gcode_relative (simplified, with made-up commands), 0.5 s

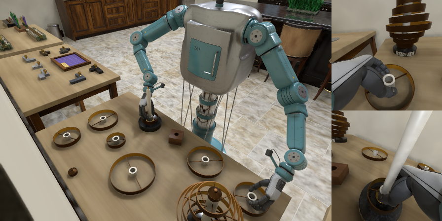R 433 -102 825, -2 42 -91, 100 8 2, 27, tips 15 26 124, 21 67 125, 4 69 125. L 434 543 789, 29 -50 -82, -87 -50 -1, 46, tips 15 -16 125, 21 -77 125, 4 -78 125. Base. Camera 975 598 1542, -55 -57 -61, -73 69 1

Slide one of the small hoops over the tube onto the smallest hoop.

T1 G91 G1 X0.2 Y0.6 Z-0.2 A0.1 B-0.1 C0.6 S30.5
T1 M100 (thumb) 0.2 -16.9 3.9
T1 M100 (index) 1.0 8.3 1.2
T1 M100 (middle) 0.0 8.4 1.9
T2 G91 G1 X0.0 Y0.0 Z0.0 A0.4 B0.3 C0.5 S31.2
T2 M100 (thumb) -0.1 -8.4 -0.1
T2 M100 (index) 0.0 9.1 -0.1
T2 M100 (middle) -0.4 8.5 -0.1
